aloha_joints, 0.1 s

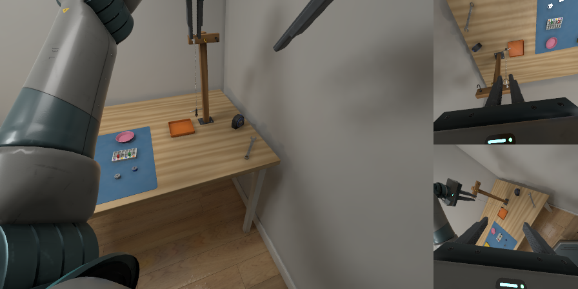R joints 141 13 -92 98 -69 59 -62, 515 158 541, 47 50 -73, -24 -72 -65, 100. L joints 120 34 -96 45 84 -105 -128, 755 485 448, 21 22 -95, -72 69 0, 18. Torso joints 649. Camera 129 43 582, 66 37 -66, 49 -87 0
[2.098, 0.602, -1.673, 0.790, 1.471, -1.835, -2.230, 0.14, 2.456, 0.232, -1.610, 1.717, -1.209, 1.036, -1.090, 0.78, 0.649]

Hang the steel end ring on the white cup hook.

[2.089, 0.584, -1.676, 0.736, 1.464, -1.823, -2.265, 0.08, 2.456, 0.232, -1.610, 1.716, -1.210, 1.036, -1.091, 0.78, 0.649]
